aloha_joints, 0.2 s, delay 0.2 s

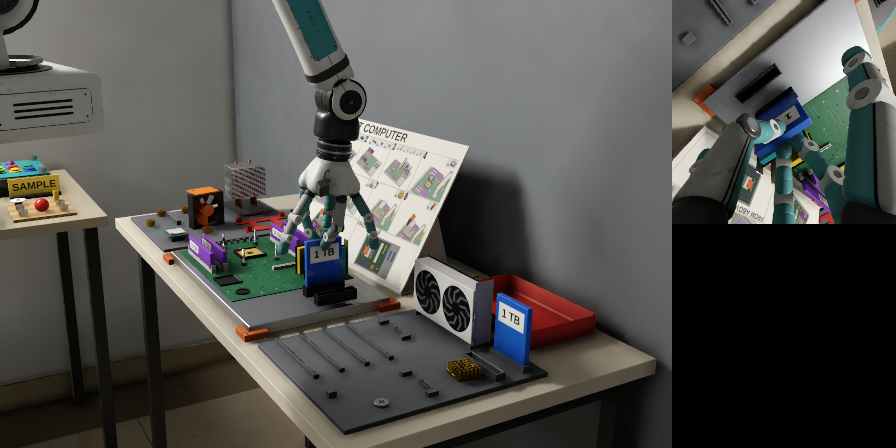R joints 6 57 96 6 34 -92, 567 -35 119, -11 7 -99, 15 99 5, 4, tips 0 -11 145, 90 -29 145, 5 7 146, -6 7 146, -89 -29 145. Torso joints 862. Base. Camera -217 -1112 555, 58 76 -29, 80 -60 0
[0.097, 0.989, 1.679, 0.100, 0.590, -1.609, 0.02, 0.000, -0.011, 0.145, 0.090, -0.029, 0.145, 0.005, 0.007, 0.146, -0.006, 0.007, 0.146, -0.089, -0.029, 0.145, 0.862, 0.000, 0.000, 0.000]

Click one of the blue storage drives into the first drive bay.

[0.097, 1.035, 1.649, 0.105, 0.577, -1.613, 0.22, 0.000, 0.025, 0.113, 0.090, -0.029, 0.144, -0.015, -0.020, 0.117, 0.015, -0.021, 0.117, -0.089, -0.029, 0.145, 0.861, 0.000, 0.000, 0.000]
